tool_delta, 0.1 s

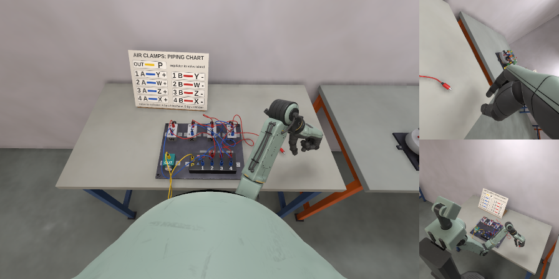R 366 653 391, 13 95 -28, 94 -2 35, 10, tips 20 35 149, 21 77 150, 8 53 90, -13 48 80. Base. Head 0 56. Camera 811, 0 83 56, 100 0 0

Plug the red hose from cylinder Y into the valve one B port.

R501500500500500500501t500500500i500500500m500500500r500500500 B524500500
